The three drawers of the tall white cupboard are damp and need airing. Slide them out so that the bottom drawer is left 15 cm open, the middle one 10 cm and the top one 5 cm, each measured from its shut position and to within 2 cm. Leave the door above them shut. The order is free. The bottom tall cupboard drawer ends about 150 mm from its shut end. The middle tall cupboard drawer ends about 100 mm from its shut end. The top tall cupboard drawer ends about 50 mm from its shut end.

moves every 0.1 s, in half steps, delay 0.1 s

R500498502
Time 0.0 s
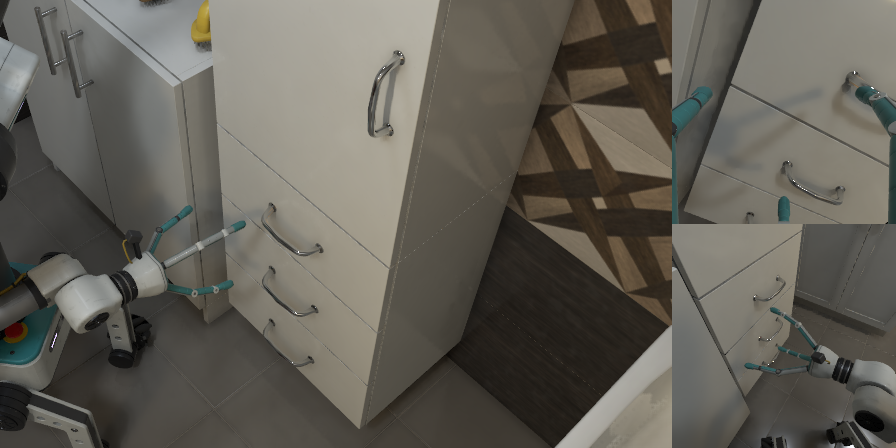C551 R464825499572519567567503426175t500404700i583548700m417548700e334802405

R497504495501502504500t500506500i495497500m505497500
R492510487504506511500t500512500i490494500m510494500
R489520476507512519500t500512500i490494500m510494500
R491530466510518526500t500511500i491495500m509495500
R493536463513522532500t500511500i490495500m510495500
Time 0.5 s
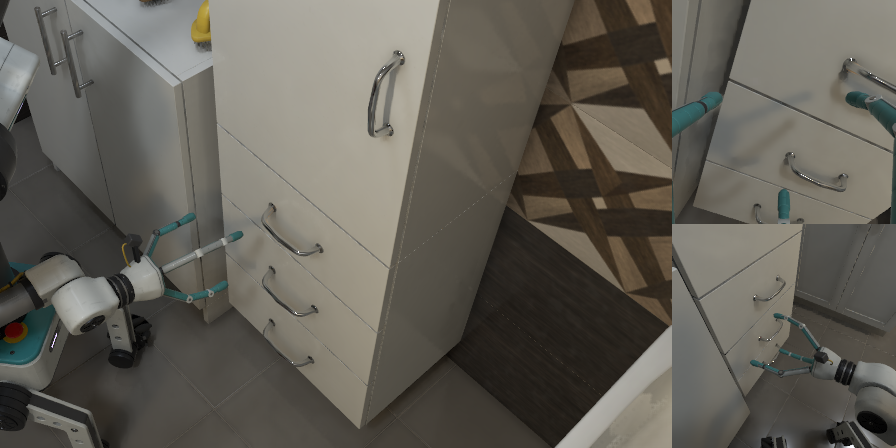C551 R463828496573523564564510424154t500417700i572542700m428542700e331801406

R498542461513522534500t500511500i491495500m509495500
R502546462515524537500t500511500i491495500m509495500
R506548462515524537500t500511500i491494500m509494500
R510548463515524537500t500511500i491494500m509494500
R513548466515524537500t500511500i490494500m510494500
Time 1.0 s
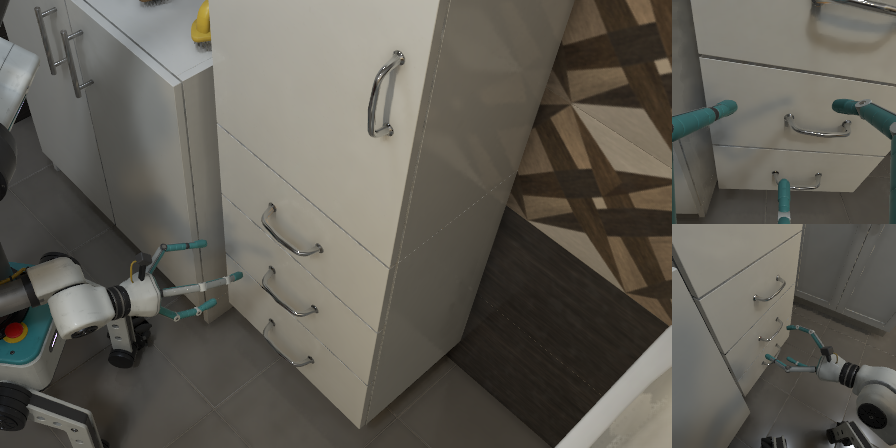C551 R464839486576536555544533417118t500436700i557533700m443533700e324798417

R515550466513524536500t500511500i490495500m510495500
R517550468513522536500t500511500i490495500m510495500
R519552470515522537500t500512500i490494500m510494500
R523552471515524537500t500512500i490494500m510494500
R522552473514524539500t500512500i490494500m510494500e539520548
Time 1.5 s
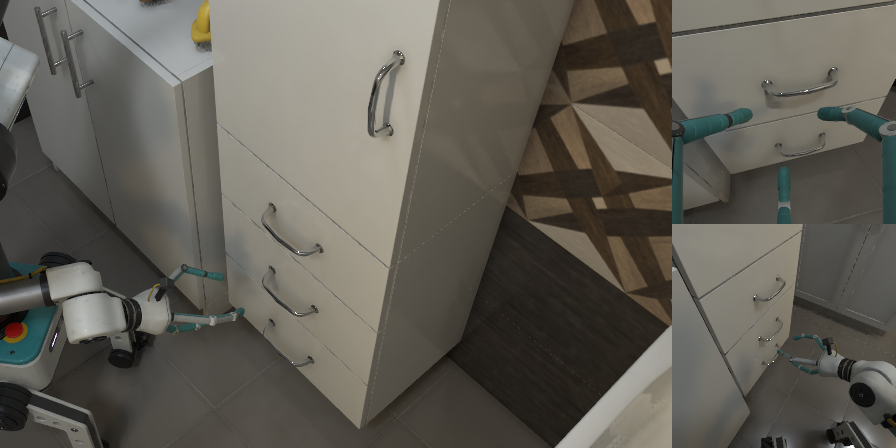C551 R467851479573550547518552416081t500455700i542524700m458524700e325798430

R524552475514524539500t500512500i489494500m511494500e544524533
R526552476513522536500t500505500i490494500m510494500e551528526
R526552478513522536500t500504500i495497500m505497500e555528524
R527554480513524536500t500504499i497498499m503498499e558530515
R529554480515524537500t500509498i492496498m508496498e564532502
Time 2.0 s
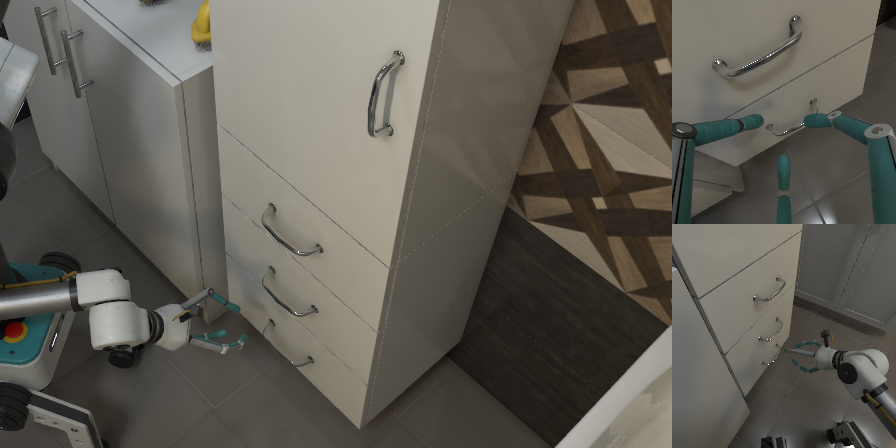C551 R472864473564565541488562422052t500467700i528516700m472516700e334803438

R529554484515524537500t500501500i499500500m501500500e568534494
R530554486515522537500t500497501e573530501
R530552490513522536500e573526513
R529548494511520532500e571522513
R524544500510518528500i501500500m499500500e563522497
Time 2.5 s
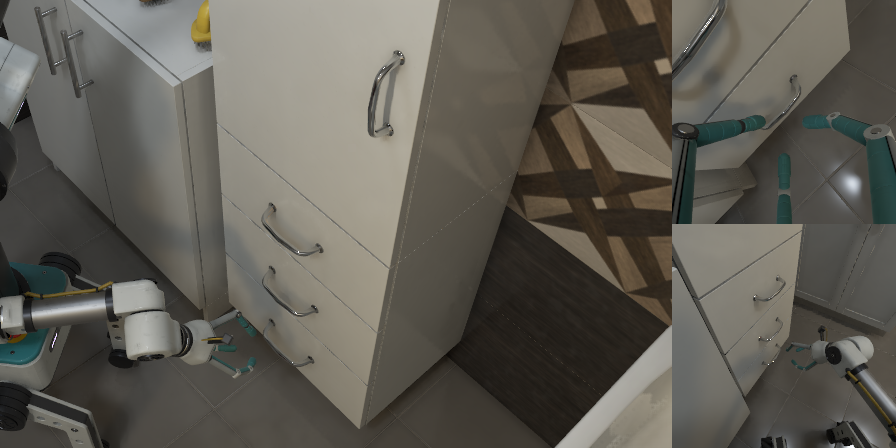C551 R478877470552576539459562434049t500469700i526516700m474516700e349810439

R522536503508516526500e556518492
R517528507507512521500
R515522506506510517500
R509514505504506511500
R505506505
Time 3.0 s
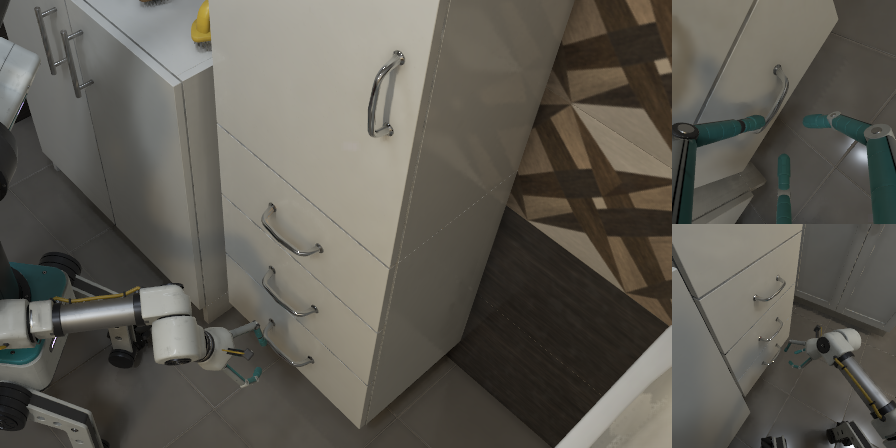C551 R481885470542582539442558443050t500469700i527516700m473516700e360813440

hold
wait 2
R498500500
R498502500e502494498
Re505488497
Re507478495
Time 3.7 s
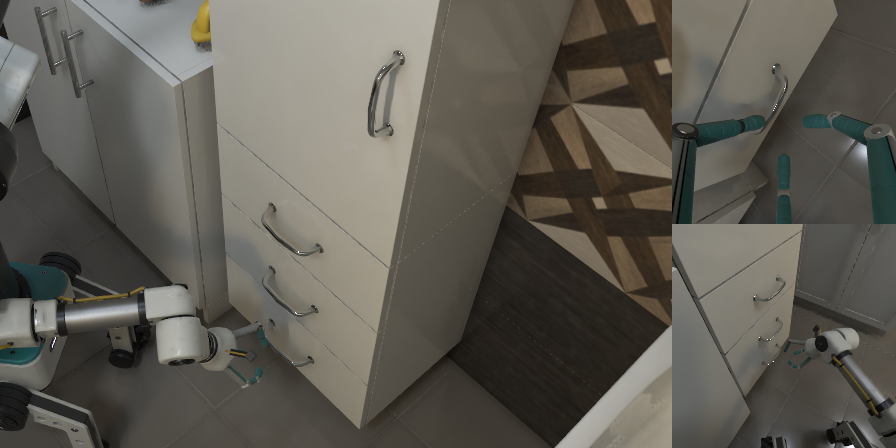C551 R482886471541582540441557444050t500469700i527516700m473516700e361813441

R498500500e507472495
Re509466495
Re511460494
Re513456494
Re515454494
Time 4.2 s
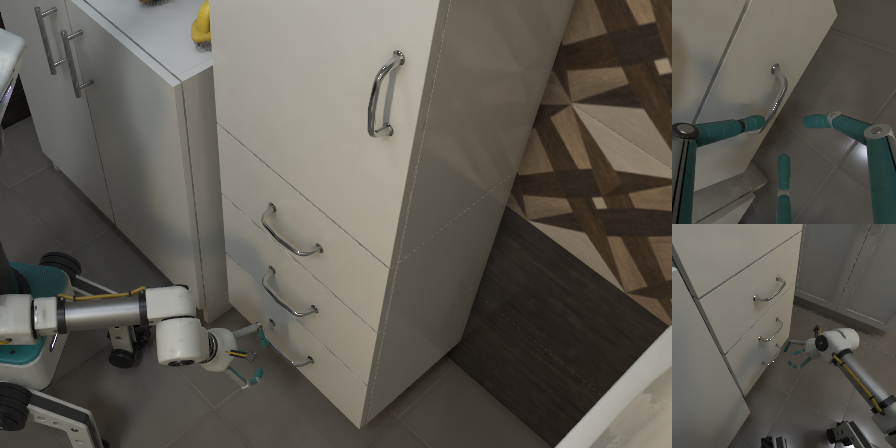C551 R482886471542582540441557443050t500469700i527516700m473516700e363807440

Re515454494
R498498500e517456494
Re517460494
R500496500e515464496
Re515472496
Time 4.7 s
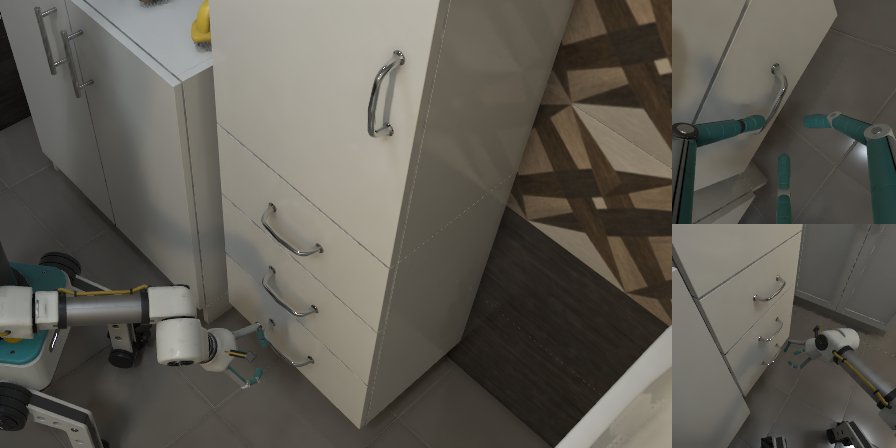C551 R482886471542582540441558443050t500469700i527516700m473516700e365797439

R502496500
hold
hold
hold
R510506514t500502500i499499500m501499500
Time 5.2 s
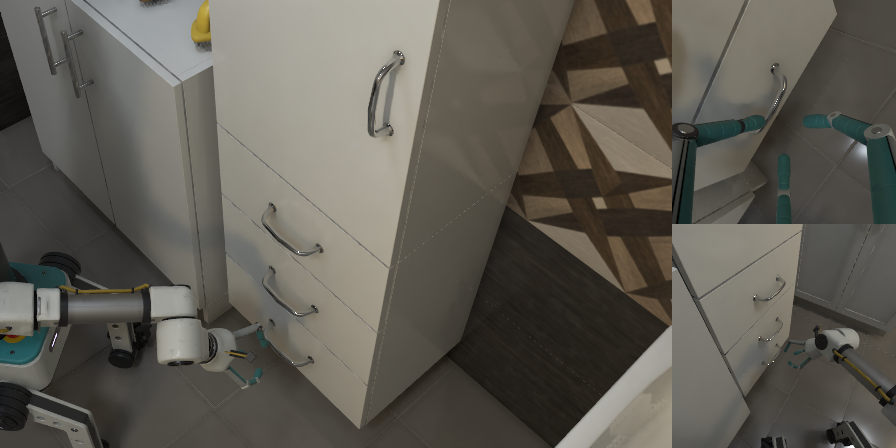C551 R482886471541582540441557443050t500469700i527516700m473516700e367793438

R520522527
R533540539t500509498i489494497m511494497
R536552544t500503500i498499500m502499500
R538556542498502500500t500505499i495497499m505497499e580484520
R535556538t500498501i502501502m498501502e580482518
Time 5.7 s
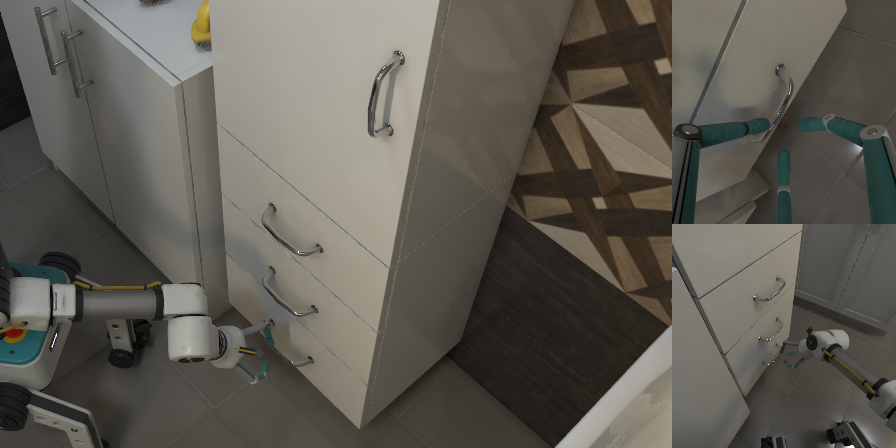C551 R486892476541582540441557444035t500475699i520512698m480512698e375793441

R530550531i501501501m499501501
R524546526
R519536519
R516526515
R509514509
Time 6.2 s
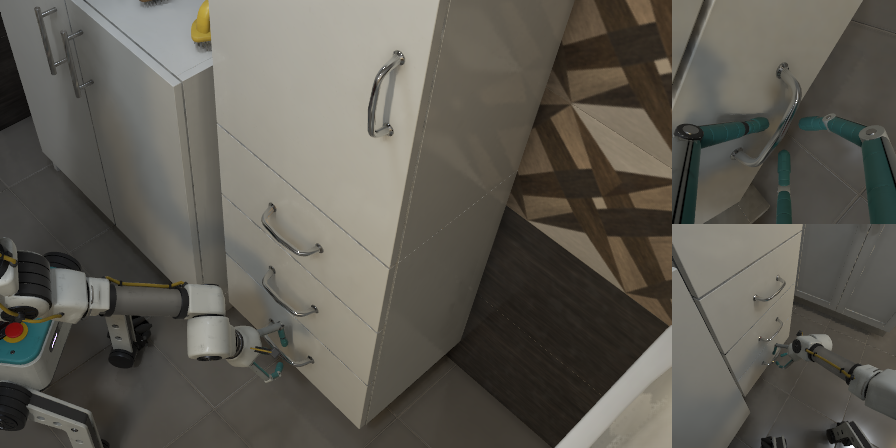C551 R493904483542582539440557444040t500474700i523513700m477513700e390789445

hold
hold
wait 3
R500496500
R500494500
hold
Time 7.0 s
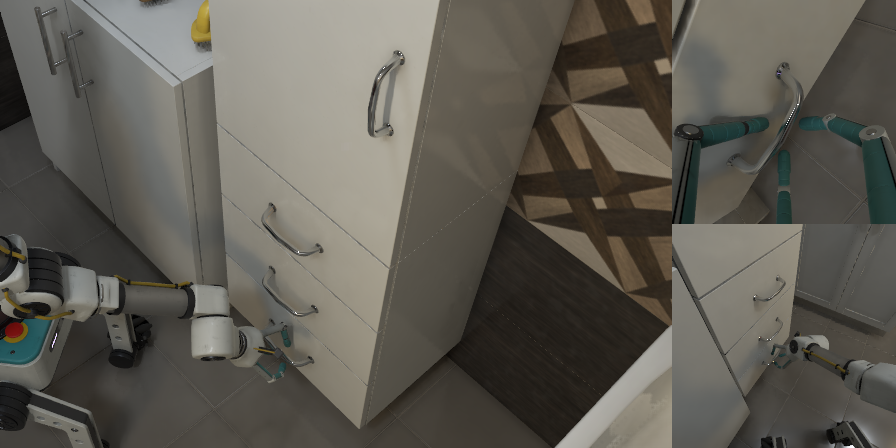C551 R494906484542582539440557444040t500474700i523513700m477513700e394788446

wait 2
Rt500503500i497498500m503498500
Rt500505500i495497500m505497500
Rt500505500
Rt500505500i495497500m505497500
Rt500505500i495497500m505497500
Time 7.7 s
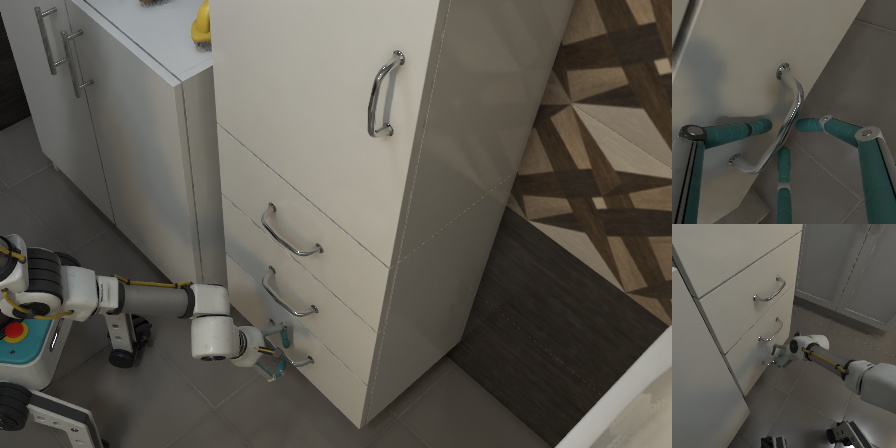C551 R494905484542582539440557444030t500478700i518511700m482511700e394788446

Rt500505500m505497500
Rt500505500i495497500m505497500
Rt500505500i495497500m505497500
Rt500505500m505497500
Rt500505500i495497500m505497500
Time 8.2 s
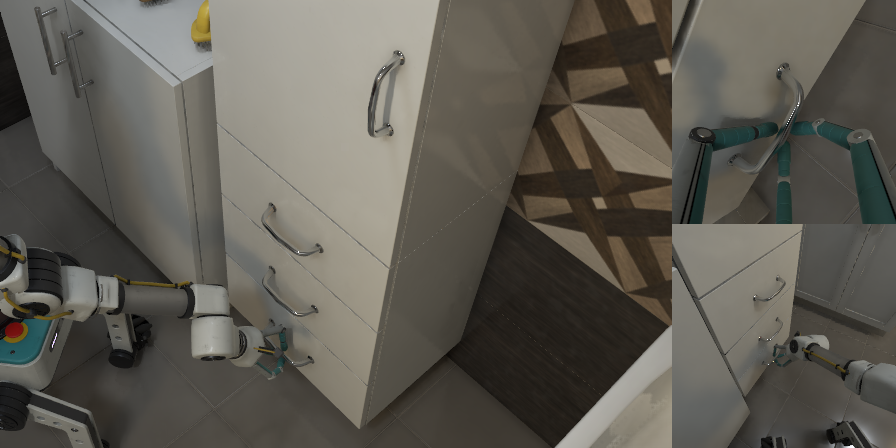C551 R494905484542582539440557444013t500486700i511506700m489506700e394788446

Rt500505500i495497500m505497500
Rt500505500i495497500m505497500
Rt500501500i499499500m501499500
Rt500513494i485491492m516491492
Rt500525488i470483483m530482482
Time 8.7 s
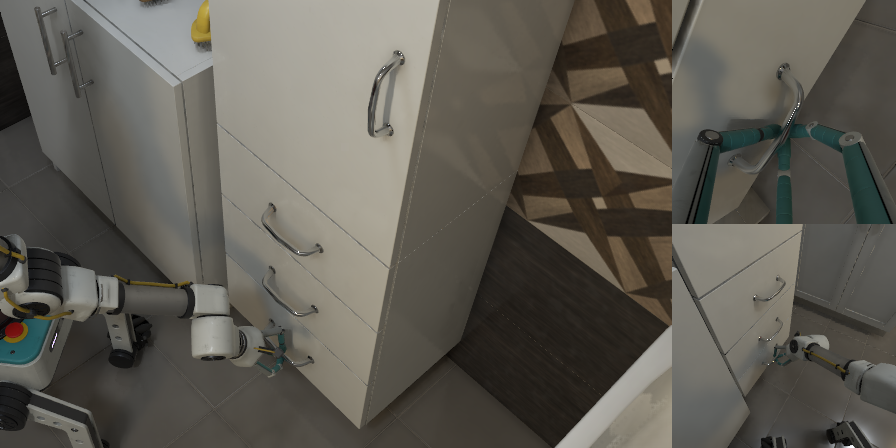C551 R494905484542582539440557444002t500491700i506503700m495503700e394788446

Rt500533483i460477474m540477473
R496496497
R486496488
R471494475m538478475
R454494459
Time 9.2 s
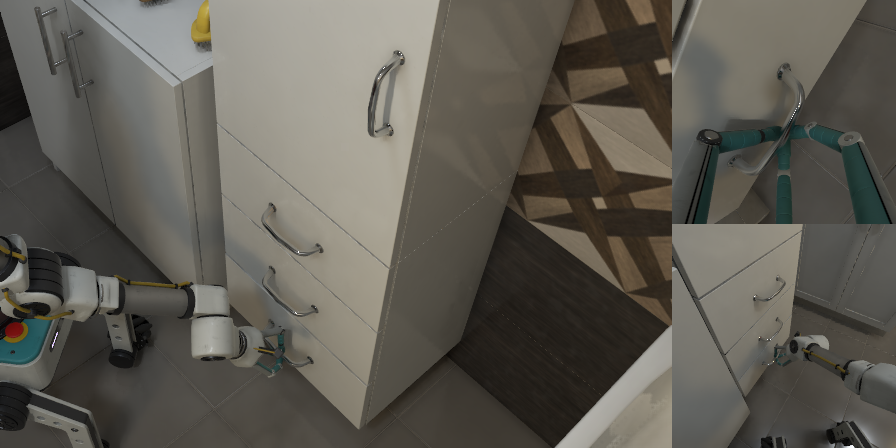C551 R494906484542582539440557444000t500494698i503501698m497502698e394788446

R438494444
R429494437
R429494435
R429496435e421514448
R429494437
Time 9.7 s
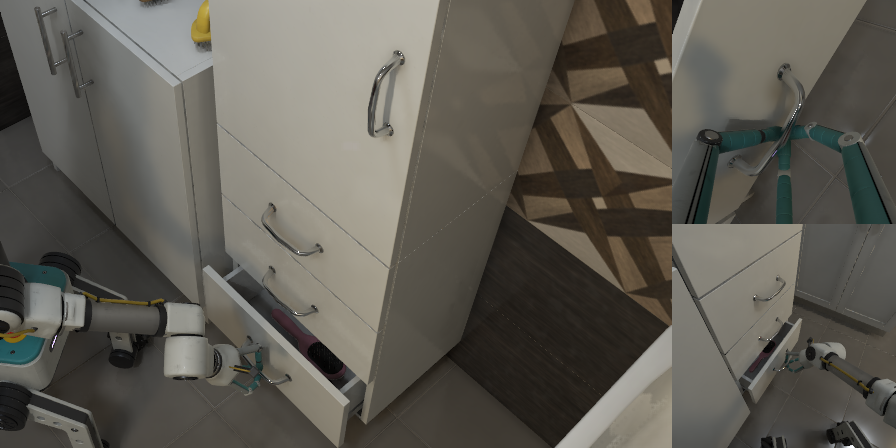C551 R481906472542582539440557444000t500495698i503502698m497502698e379792440

R434494442
R441494449
R454496459
R462496468
R475494480
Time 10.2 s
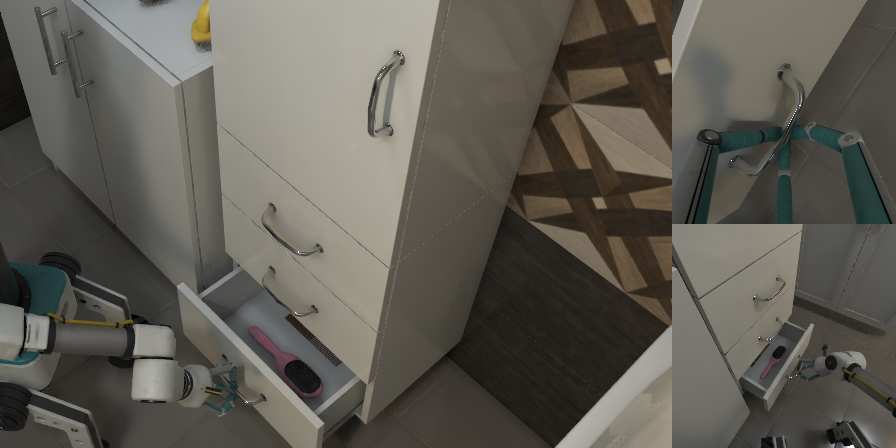C551 R469906461542582539440557444000t500495698i503502698m497502698e365793430

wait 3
Ri463478476m538478476
Rt500518491i475485485m525485485
Rt500496498i499500496m501499496
Rt500481502i517510501m483509501
Rt500479503i518511502m481510502
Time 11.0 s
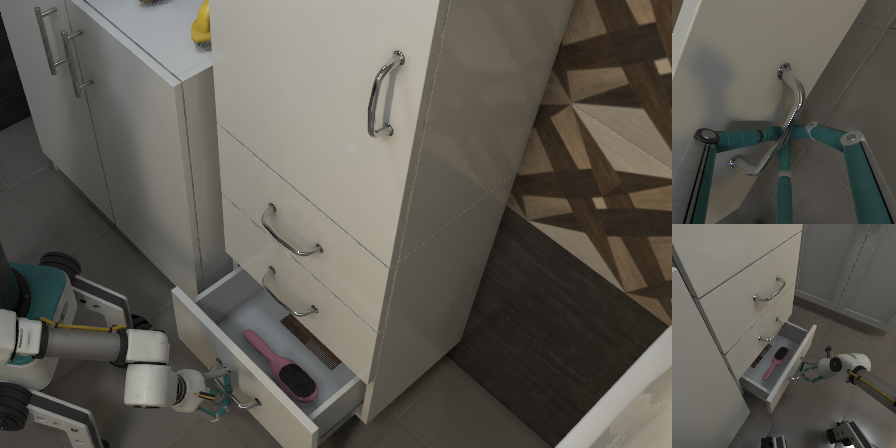C551 R467906459542582539440557444000t500492697i505503697m496503697e362793429

Rt500483503i517509503m482509503
Rt500495501i507503501m493504501
Ri502501500
R498496500t500501500
R493486495
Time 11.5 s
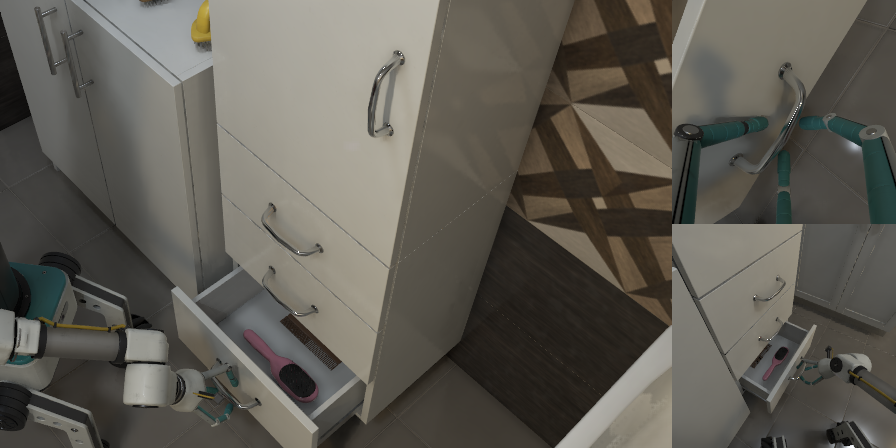C551 R467905459542582539440557444041t500473700i523513700m477513700e362793429

R484470487t500501499
R477444478
R475422478502500498500e437492474
R480398485e435488478
R493380495503500496500e444488485
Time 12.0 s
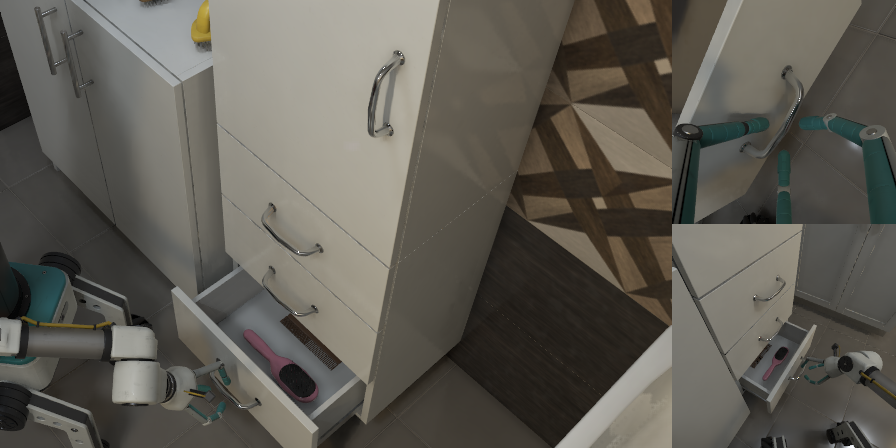C551 R463895455542582539440557444040t500474699i523513700m477513700e354792427

R508370511503500496500
R521370523505500497500
R535374536
R544380543505498497500e517504523
R553386552e532506527
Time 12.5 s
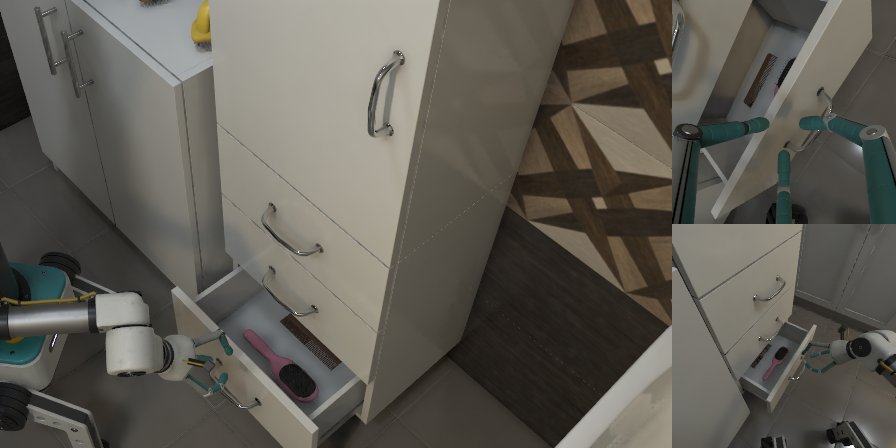C551 R467868459544580541441560445040t500474699i523513700m477513700e345790428

R560396558503500496500e546508533
R571410567503500496500
R576430574503500496500
R578460574
R572492570
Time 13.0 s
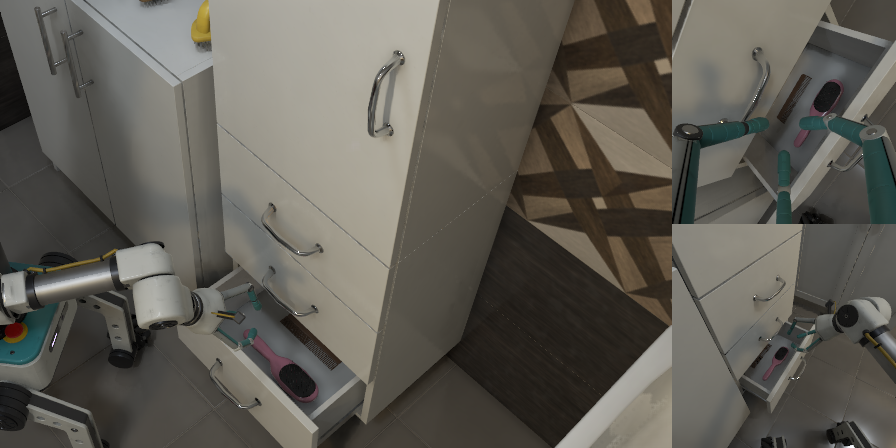C551 R481849472546578543443563446040t500474699i523513700m477513700e355792436

R560518558
R548532546e552498518
R533536533
R523532524
R512520512
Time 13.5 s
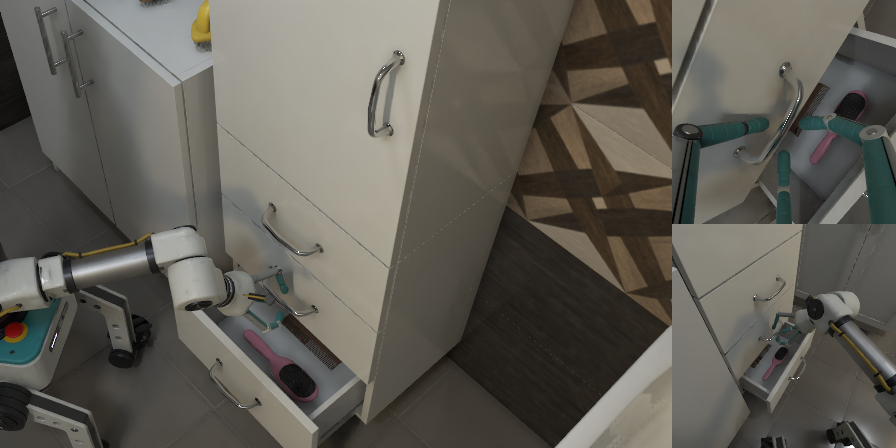C551 R493854483546578543443563446040t500474699i523513700m477513700e369792443

R505508505
hold
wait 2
Rt500504500i495497500m505497500
hold
Rt500504500m505497500
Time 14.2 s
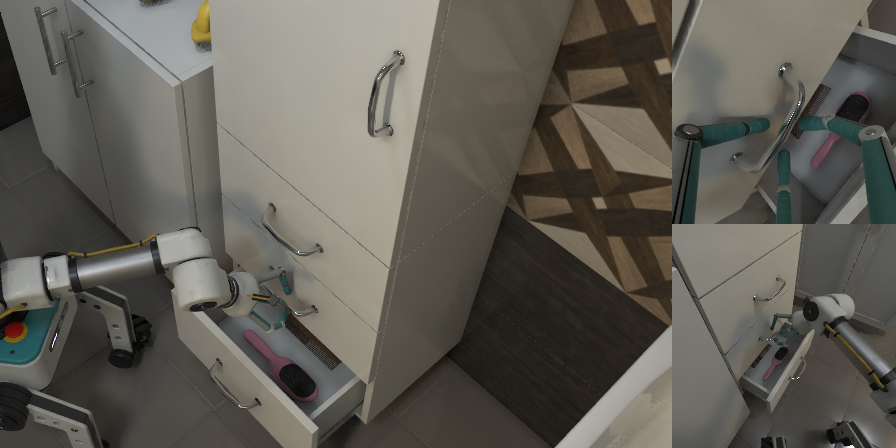C551 R494856484546578543443563447035t500476699i521512700m479512700e370791444

Rt500504500i495497500m505497500
Rt500504500m505497500
Rt500504500i495497500m505497500
Rt500504500i495497500m505497500
Rt500504500i495497500m505497500
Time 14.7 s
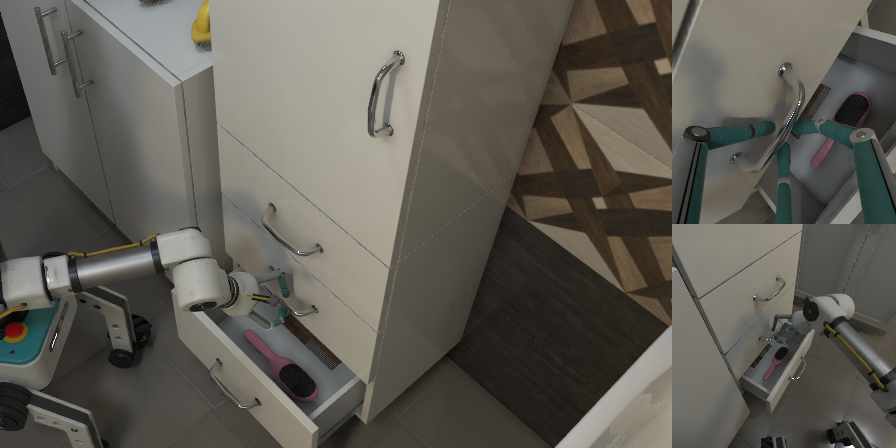C551 R494856484546578543443563447019t500483699i513508700m487507700e370791444

Rt500504501i495497500m505497500
Rt500504501i495497500m505497500
Rt500505500i495497500m505497500
Rt500506500i495497500m505497500
Rt500506500i496498500
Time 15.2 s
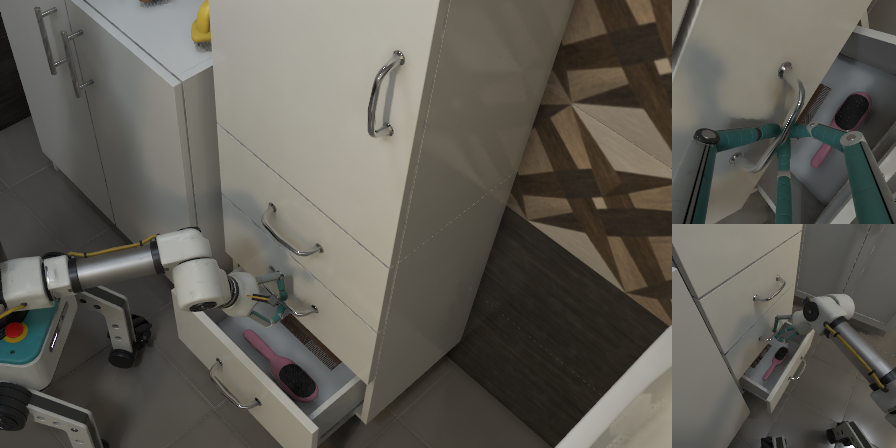C551 R494856484546578543443563447003t500490700i506503700m494503700e370791444

Rt500506498i493496497m508495497
Rt500517492i477487488m523487488
Rt500529485i464479477m537479476
R493498495t500532483i460477473m541477472
R482496485t500532484i460478474m541477473
R468496473
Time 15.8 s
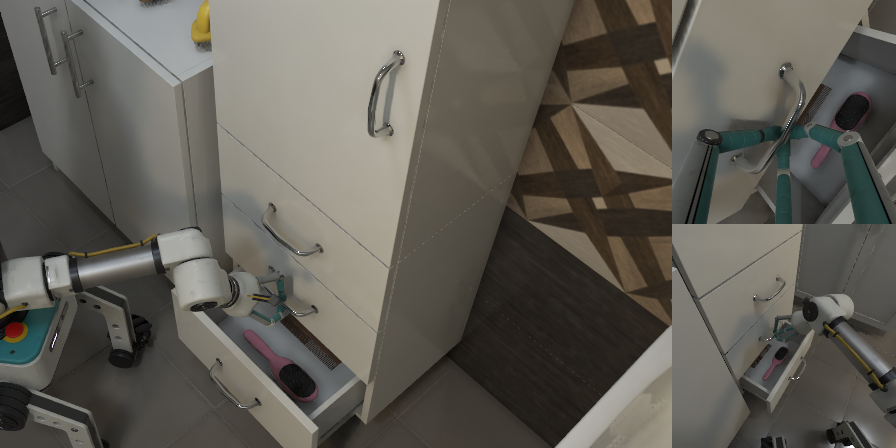C551 R494856484546578543443563447000t500494698i504501699m497501699e370791444

R454496459
R441496449
R438494444e441504459
R441494449
R446496454
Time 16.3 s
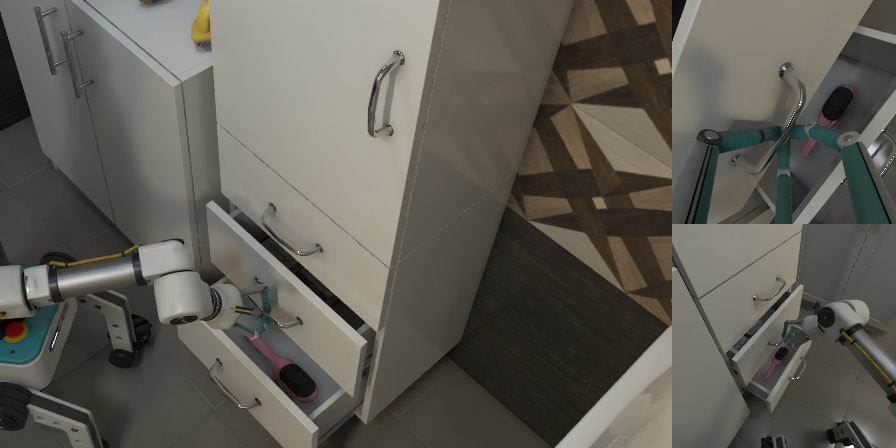C551 R486856476546578543443563447000t500494698i503501698m497501699e362792439

R455496461
R462494468
R473494478
hold
hold
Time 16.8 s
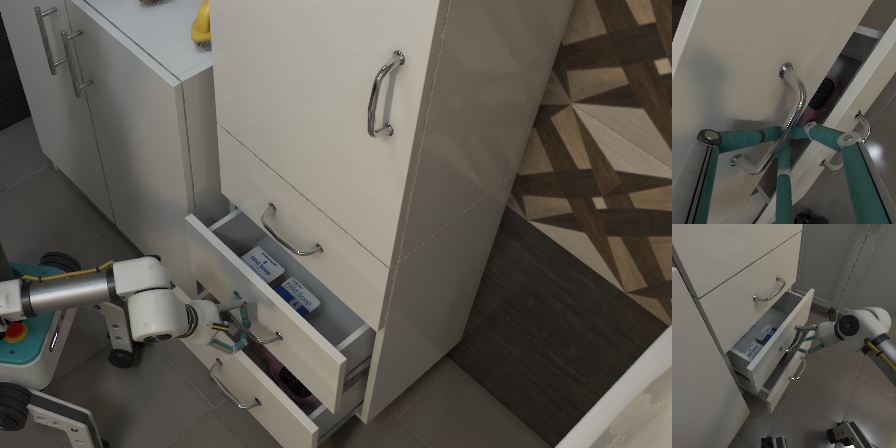C551 R477856468546578543443563447000t500495698i503501699m497502699e353792434

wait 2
Rt500526487i465481478m535480477
Rt500508495i485492491m515492490
Rt500487500i510507499m490506499
Rt500480502i519512501m481511501
Rt500479503
Rt500490502m488507502
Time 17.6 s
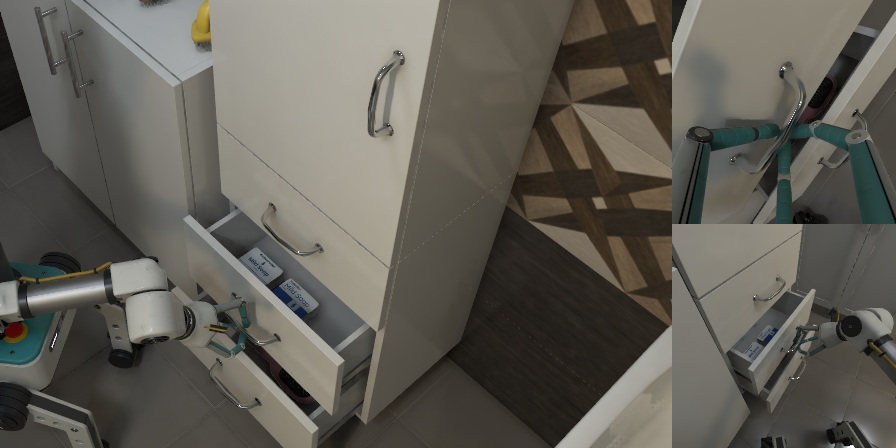C551 R476855468546578543443563447017t500483698i512507698m489507698e352792433

Rt500498500
Rt500501500m499501500
R494492497t500501500
R487482490t500501500
R478464483
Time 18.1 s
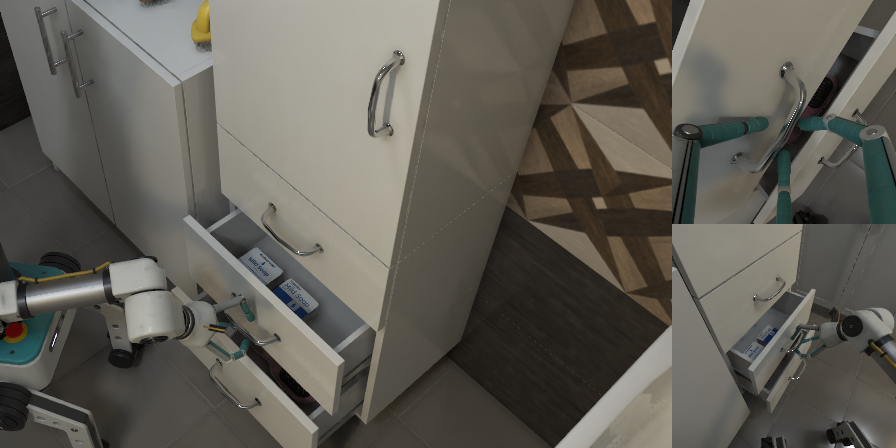C551 R476855467546578543443563447040t500473700i522513699m477513700e352792433

R471444475e471496477
R470420473502500498500
R471398477
R482382485503500496500
R492376497503500496500e507502497
